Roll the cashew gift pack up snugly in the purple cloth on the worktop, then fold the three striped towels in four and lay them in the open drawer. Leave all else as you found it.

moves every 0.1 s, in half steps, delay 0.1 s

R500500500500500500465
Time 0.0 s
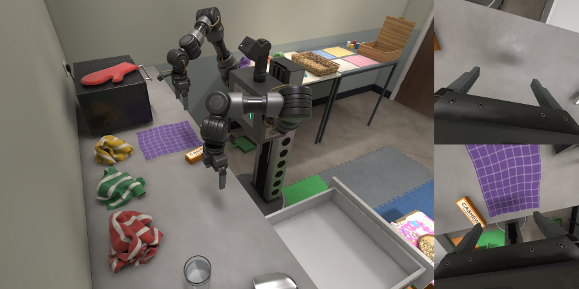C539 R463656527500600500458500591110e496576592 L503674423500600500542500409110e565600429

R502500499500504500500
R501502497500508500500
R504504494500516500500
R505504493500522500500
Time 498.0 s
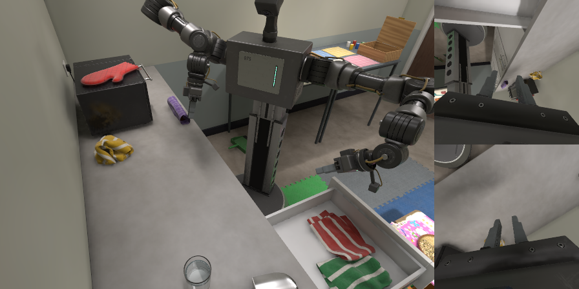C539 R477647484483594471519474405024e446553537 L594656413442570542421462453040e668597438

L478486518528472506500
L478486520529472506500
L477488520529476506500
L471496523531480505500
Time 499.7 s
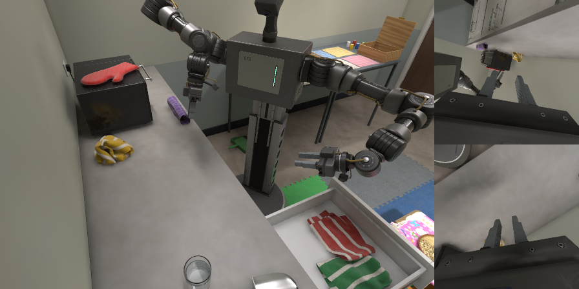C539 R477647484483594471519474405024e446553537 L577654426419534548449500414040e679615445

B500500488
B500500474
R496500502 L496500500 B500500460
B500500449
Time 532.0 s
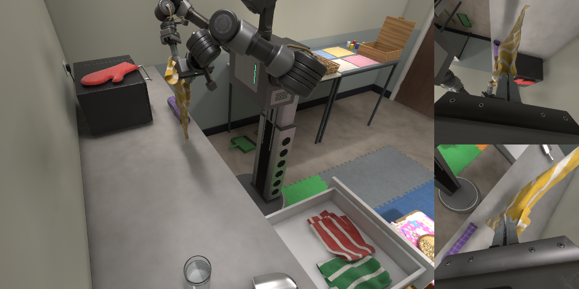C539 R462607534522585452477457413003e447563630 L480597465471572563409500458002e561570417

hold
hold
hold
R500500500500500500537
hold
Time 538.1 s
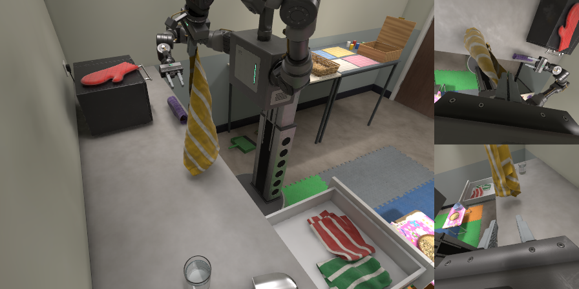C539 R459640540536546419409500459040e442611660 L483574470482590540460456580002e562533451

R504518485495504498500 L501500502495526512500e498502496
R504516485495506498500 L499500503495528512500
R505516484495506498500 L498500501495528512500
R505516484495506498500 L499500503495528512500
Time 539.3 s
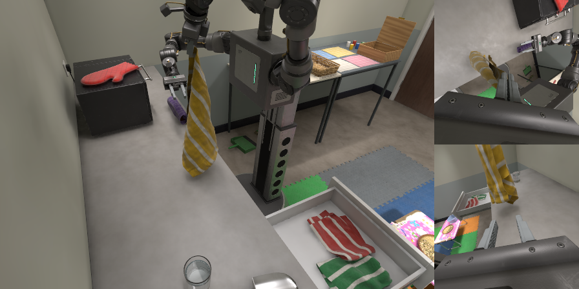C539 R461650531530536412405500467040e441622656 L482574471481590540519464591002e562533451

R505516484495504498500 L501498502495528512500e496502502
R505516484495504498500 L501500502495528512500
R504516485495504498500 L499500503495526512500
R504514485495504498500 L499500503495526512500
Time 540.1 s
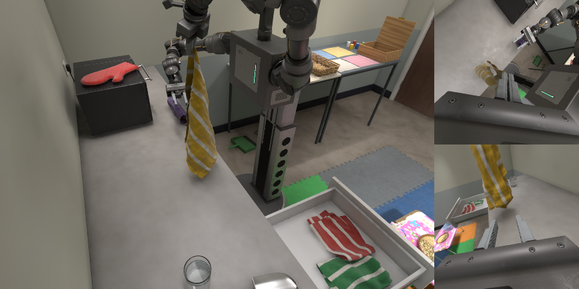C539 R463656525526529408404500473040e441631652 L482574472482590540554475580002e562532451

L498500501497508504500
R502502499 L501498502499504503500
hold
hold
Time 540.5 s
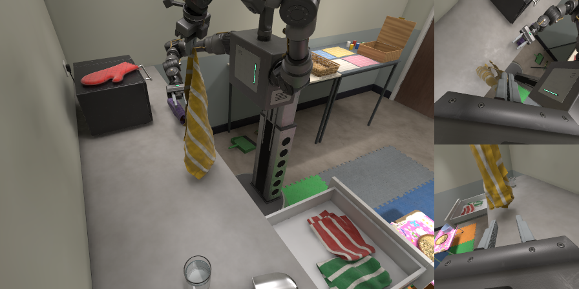C539 R463657524525528407403500474040e441632651 L482574472481590540559478577002e562532451

hold
hold
L500500500
R500500500
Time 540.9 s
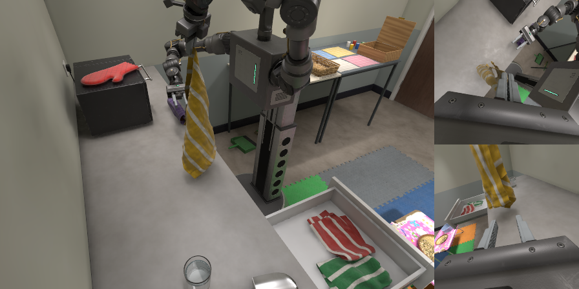C539 R463657524525528407403500474040e441632651 L482574472481590540559478577002e562533451

hold
hold
hold
L500500500
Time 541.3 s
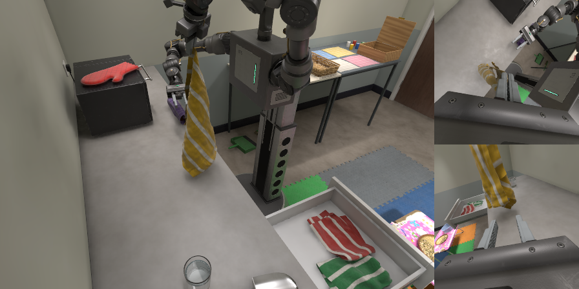C539 R463657524525528407403500474040e441632651 L482574472481590540559478577002e562533451

hold
hold
hold
hold
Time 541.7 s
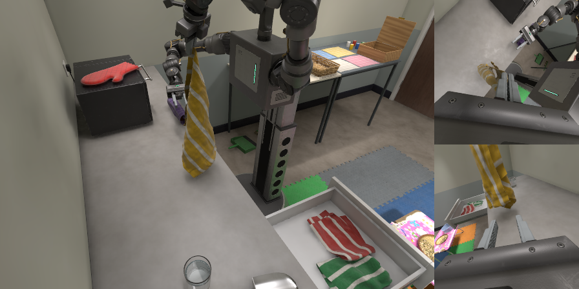C539 R463657524525528407403500474040e441632651 L482574472481590540559478577002e562533451

hold
hold
hold
hold
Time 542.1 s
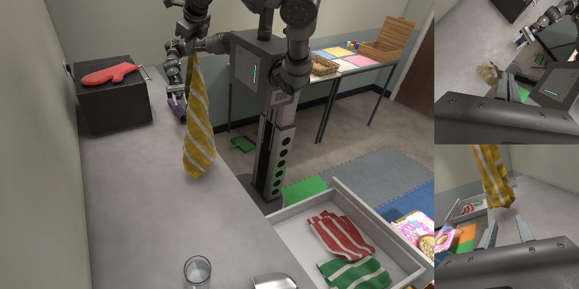C539 R463657524525528407403500474040e441632651 L482574472481590540559478577002e562533451

hold
hold
hold
hold
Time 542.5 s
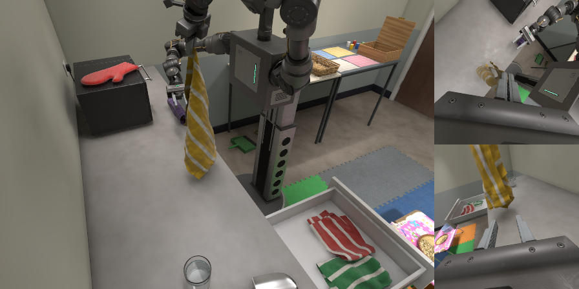C539 R463657524525528407403500474040e441632651 L482574472481590540559478577002e562533451

hold
hold
hold
hold
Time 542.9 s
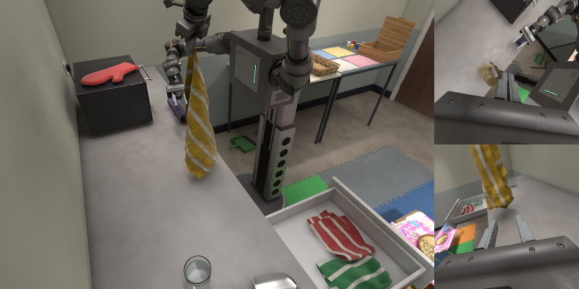C539 R463657524525528407403500474040e441632651 L482574472481590540559478577002e562533451

hold
hold
hold
hold
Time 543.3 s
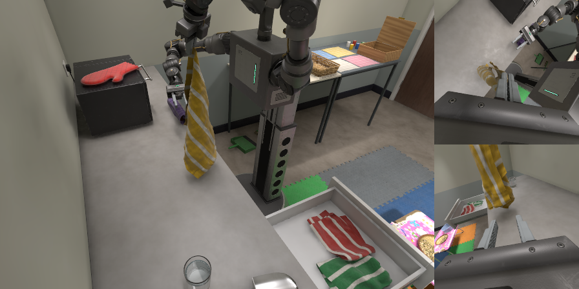C539 R463657524525528407403500474040e441632651 L482574472481590540559478577002e562533451

hold
hold
hold
hold
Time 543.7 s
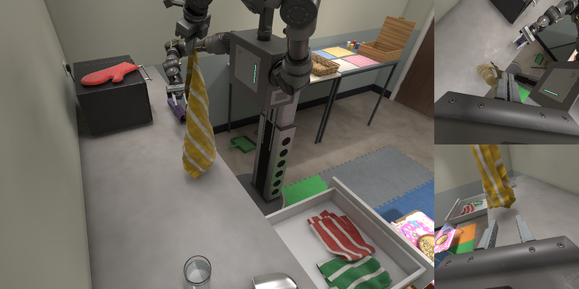C539 R463657524525528407403500474040e441632651 L482574472481590540559478577002e562533451

hold
hold
hold
hold
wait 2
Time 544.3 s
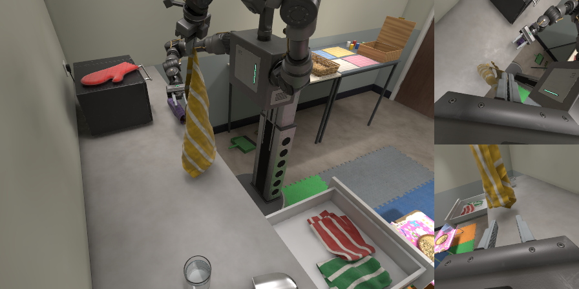C539 R463657524525528407403500474040e441632651 L482574472481590540559478577002e562533451

hold
hold
hold
hold
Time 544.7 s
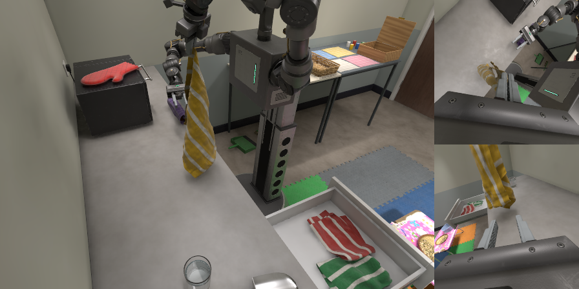C539 R463657524525528407403500474040e441632651 L482574472481590540559478577002e562533451

hold
hold
hold
hold
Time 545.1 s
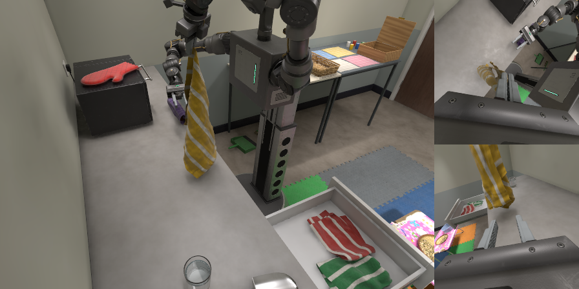C539 R463657524525528407403500474040e441632651 L482574472481590540559478577002e562533451

hold
hold
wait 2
L500500500500502500500
L500500500500504500500
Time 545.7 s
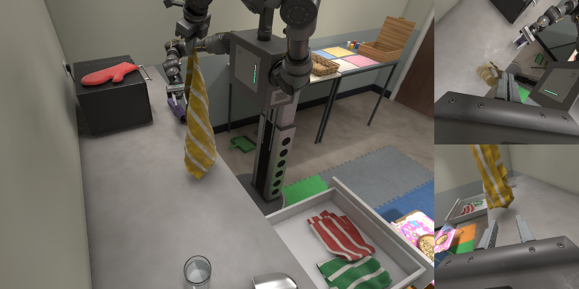C539 R463657524525528407403500474040e441632651 L482574472481590540559478577002e562533451

L500498500499506503500
L500498500497508504500
L500498500497510504500
L500500500498512505500
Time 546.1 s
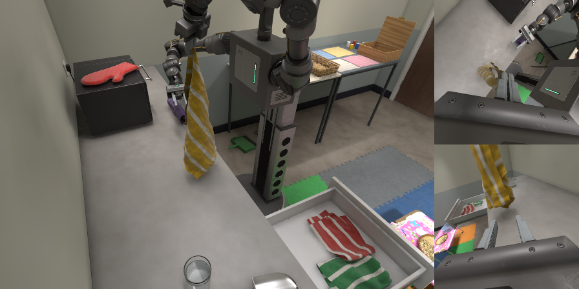C539 R463657524525528407403500474040e441632651 L482574472481590540562480575002e562532451

L500498500497516508500e496504496
L499498498495518509500
L499498498495522509500
L498498501495522509500
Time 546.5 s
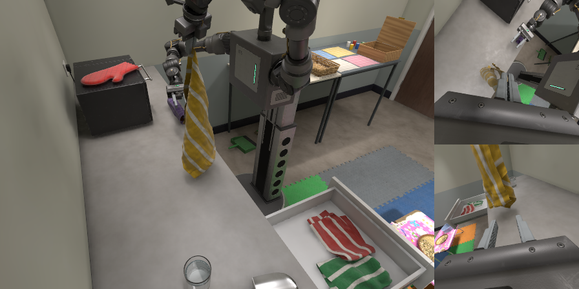C539 R463657524525528407403500474040e441632651 L482574472481590540571484569002e561532451

L500498500495522509500
L500498500496522511500
L499498498496524511500e498500501
L499498498495522512500
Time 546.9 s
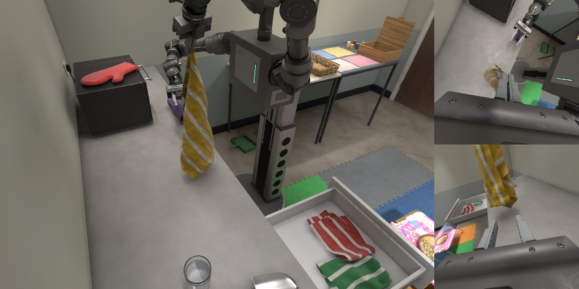C539 R463657524525528407403500474040e441632651 L482574472482590540581491558002e562532452

L497498499494522510500
L498498501495522509500
L498498501495522509500
L500498500496524511500e496500502
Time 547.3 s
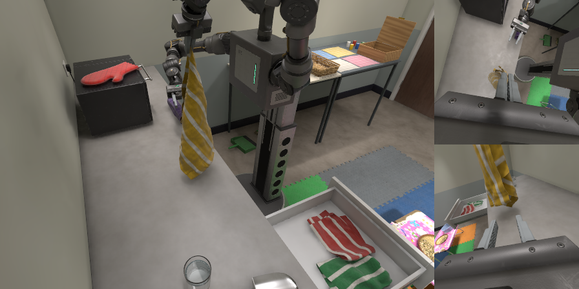C539 R463657524525528407403500474040e441632651 L481573471482590540590499544002e562531453

L499498498495524512500
L499500498495522509500e493502499
L497500499495522509500
L498500501495522509500
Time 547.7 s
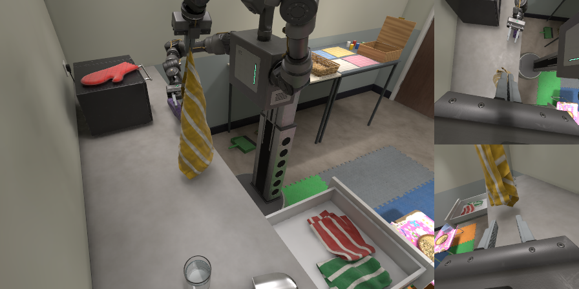C539 R463657524525528407403500474040e441632651 L481573471481590540595507529002e562531453

L500498500495522512500
L500498500495522512500
L499500498496522511500
L499500498495524509500
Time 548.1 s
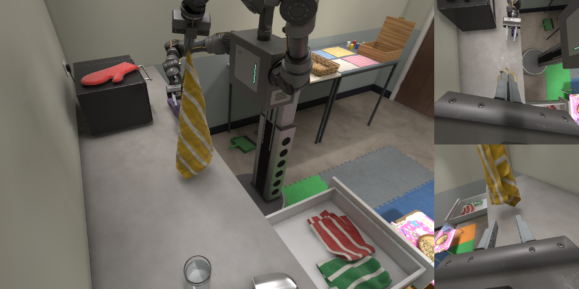C539 R463657524525528407403500474040e441632651 L480573471481590540598514514002e562531453

L499500498495522509500
L498498501494522510500
L498498501495522512500
L500498500495522509500
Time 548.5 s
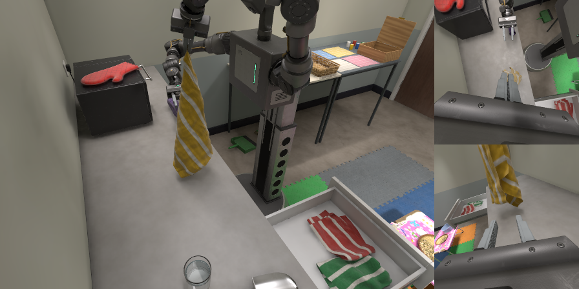C539 R463657524525528407403500474040e441632651 L480573471482590540598521498002e562531454

L501500497497518508500
L499500498496514506500
L499500498498512505500
L500500500497510504500
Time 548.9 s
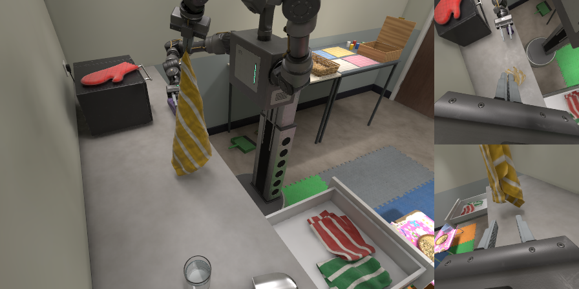C539 R463657524525528407403500474040e441632651 L480573471481590540596526486002e563530454

L500500500499506503500
L501500502499504503500
hold
hold
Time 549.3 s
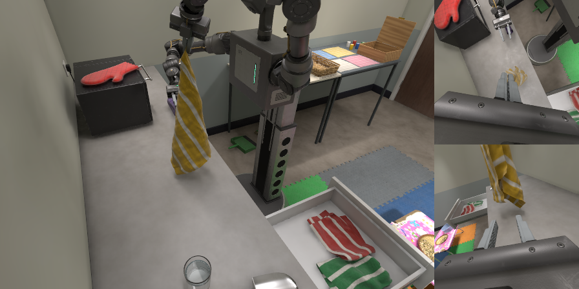C539 R463657524525528407403500474040e441632651 L480573471481590540594528480002e563530454

hold
hold
hold
hold
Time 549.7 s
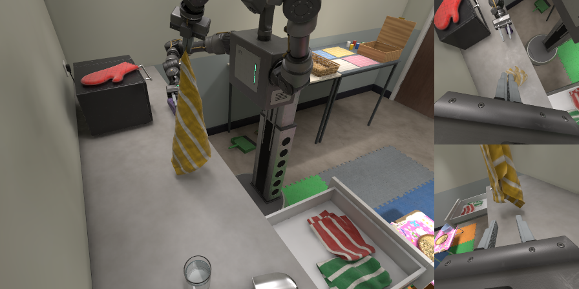C539 R463657524525528407403500474040e441632651 L480573471481590540594528480002e563530454

hold
hold
hold
hold
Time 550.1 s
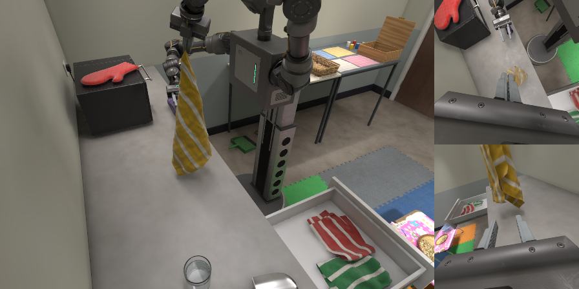C539 R463657524525528407403500474040e441632651 L480573471481590540594528480002e563530454

hold
hold
hold
hold
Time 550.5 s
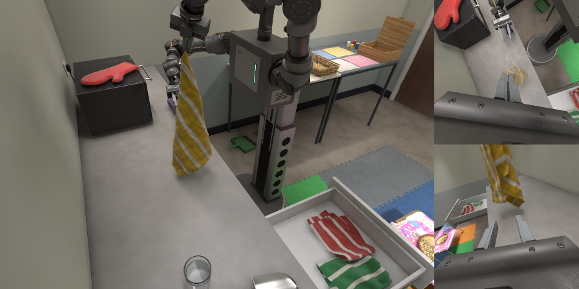C539 R463657524525528407403500474040e441632651 L480573471481590540594528480002e563530454

hold
hold
R501502493498498501506
R502504486497494499500
R504508476497490499500
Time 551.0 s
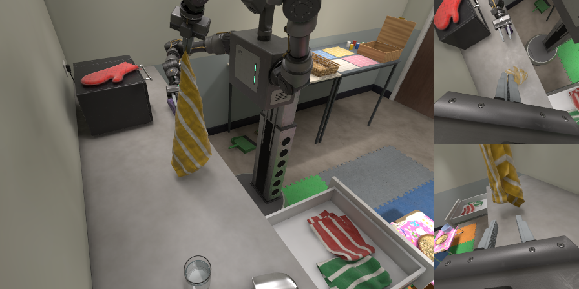C539 R463657523526527407404500473040e441633651 L480573471481590540594528480002e563530454

R502510468497488499500
R504512458497486499500
R505514451497482499500
R505514446497480499500
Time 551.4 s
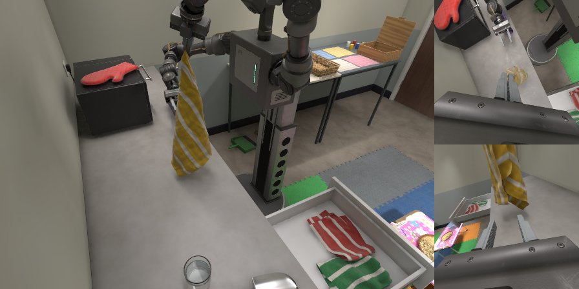C539 R464659518533526409406500466046e439635644 L480573471481590540594528480002e563530454

R503514447497480499500e486504431
R503516447497480499500e488502430
R504516449496480497500e491504433
R508516449496480497500
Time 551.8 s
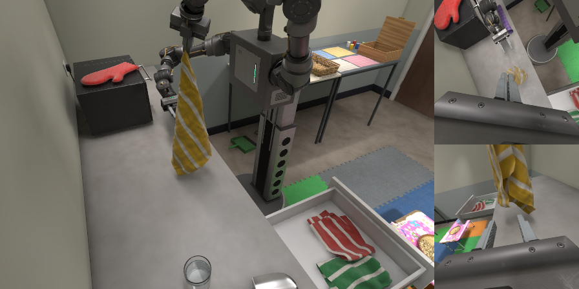C539 R465663506547523415412500452046e437636630 L480573471481590540594528480002e563530454

R512516452496480497500
R513516454496478497500
R514516455496478497500
R515516454496482497500
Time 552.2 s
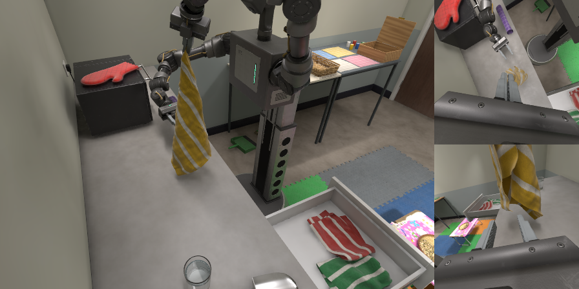C539 R467665497558520421420500441046e436638616 L480573471481590540594528480002e563530454

R519516457496486497500
R523514462497490499500
R525510470
R521506479
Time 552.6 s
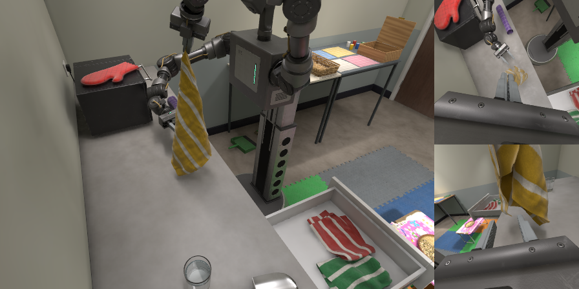C539 R470668489567517428427500432046e437640603 L480573471481590540594528480002e563530454

R515502486
R507500492
R503500496
hold
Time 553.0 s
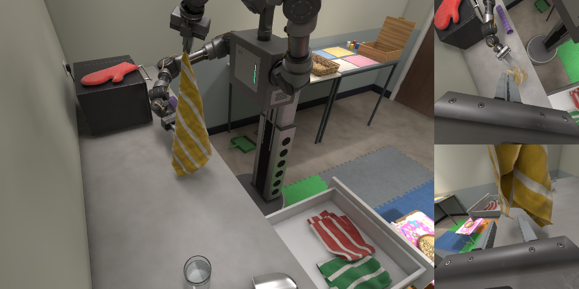C539 R473669485567518428427500432046e438641600 L480573471481590540594528480002e563530454

hold
R503500496
R506502495
R510502488
R513504485
